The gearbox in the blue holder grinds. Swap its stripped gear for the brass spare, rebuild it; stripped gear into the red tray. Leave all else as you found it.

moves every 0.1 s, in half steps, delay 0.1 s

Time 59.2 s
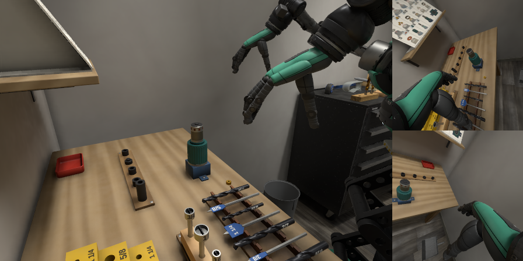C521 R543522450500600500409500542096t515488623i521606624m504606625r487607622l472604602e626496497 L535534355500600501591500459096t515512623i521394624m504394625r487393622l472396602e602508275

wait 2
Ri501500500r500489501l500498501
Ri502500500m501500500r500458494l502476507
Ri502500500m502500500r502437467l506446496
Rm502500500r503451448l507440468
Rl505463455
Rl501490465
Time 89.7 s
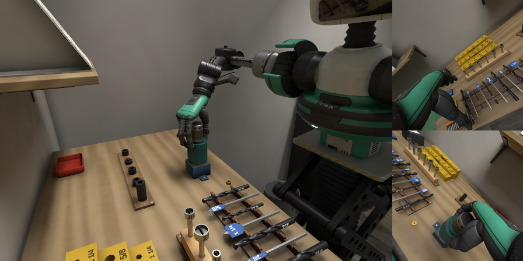C521 R494567405509599493436501423053t515513625i524580625m506581625r490542556l478541551e527516509 L558534294499600501590500544096t515512623i521394624m504394625r487393622l472396602e663507294

R500498498498404500500
R500498498498400500500
R500498498500394500500
R500498498500388500500
R502498498500384500500
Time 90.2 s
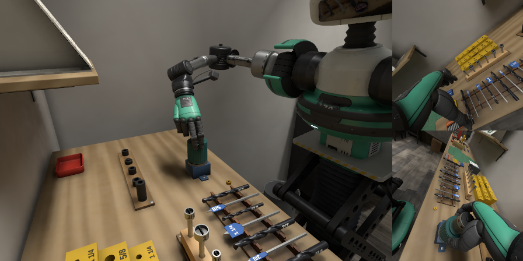C521 R494567405512599503518501402053t516513625i524580626m505581625r490542556l478542551e521514503 L558534294499600501590500544096t515512623i521394624m504394625r487393622l472396602e663507294

R502498498498380500500
R502498498500380500500e446494396
R502498498500380500500t500529494r500501500
R504498498500380500500e466484396
R504498500500380500500
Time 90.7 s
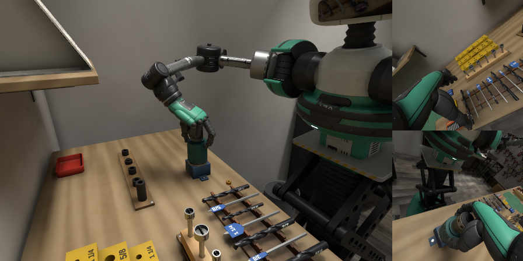C521 R494567405504599511594500465053t516512625i524580626m505581625r490543556l478542551e507513479 L558534294500600501590500544096t515512623i521394624m504394625r487393622l472396602e663507294

R502498500500380502500e486482417
R502498500500380502500e495468428
R502498500500394502500t500520497i499491499m500490498e504446442
R502498500502434502500t500505500i500498500m500498500
R502498500502474502500t500499500i500501500m500501500
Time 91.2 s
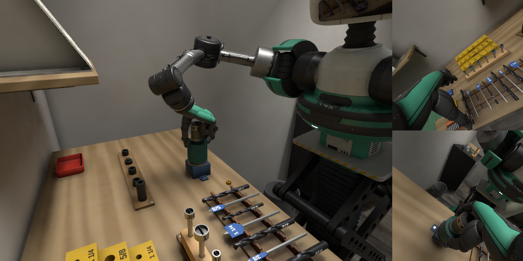C521 R494567405494599509582500557054t516512625i524580626m506581625r490543556l478542551e504507460 L558535294500600501590500544096t515512623i521394624m504394625r487393622l472396602e663507294

Rt499499500i500501500m500501500
R498500502500516502500t498499500i500502500m500502500
R498500500500558502500t498498500i500502500m500502500e502500522
R498500500500596500500t499494500i500506500m500506500r500499502l500499501
R496500500500616500500t500496500i500504500m500504500r500500504l501497503e507504562
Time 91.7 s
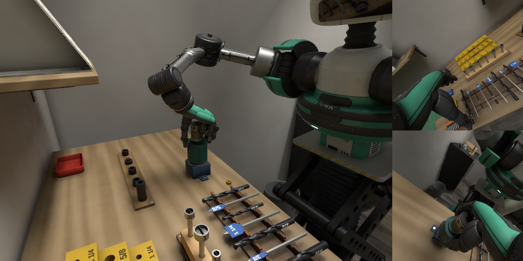C521 R494567405495599511591500541060t516509625i524584626m506584626r490543556l478542551e505505460 L558534294499600501590500544096t515512623i521394624m504394625r487393622l472396602e663508294

R496500502500620500500r500499504l501498505
R498498502500620500500t500501500m501500500r500497504
R500498502500620500500r500498504l500500502e530506602 Le502500500
R498498504500622500500r500499504l500500502
R498500504498622502500e552506610
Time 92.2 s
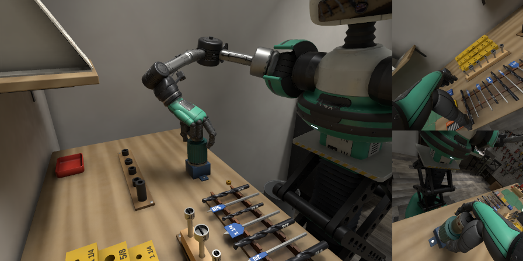C521 R494567405507599511582500443066t516506625i524587626m506587626r490540563l478539556e508507479 L558534294499600501590500544096t515512623i521394624m504394625r487393622l472396602e663507294

R500500504498620502500r500500502l501500502
R502500502498618500500r500500502
R502500502498612500500l500500502
R500498502498604500500
R502498500500598500500l500500501e540526547
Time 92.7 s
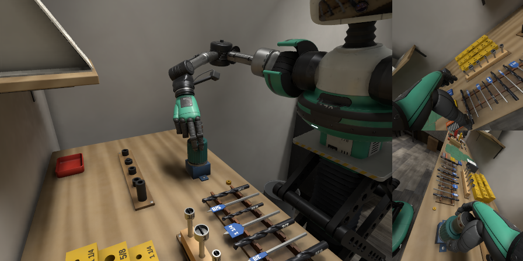C521 R494567406512599500495500400066t516506625i524587626m507587626r490540566l478539559e522510503 L558534294499600501590500544096t515512623i521394624m504394625r487393622l472396602e663507294

R502500500500596500500
R502500500500596500500e511520517
R502498500500598502500
R502500502500600500500
R500500500500606500500
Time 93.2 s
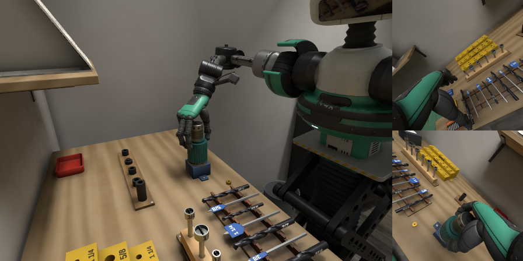C521 R494567405508599490422500437066t516506625i524587626m507587626r490540566l478539559e528515510 L558534294499600501590500544096t515512623i521394624m504394625r487393622l472396602e663507294

R500500500502614500500
R500500500502620500500
R500500500502622500500i500499500m500498500
R500500500504622500500t499506500i500493500m500495500e438456368
R502500498504616500500t499510500i500490500
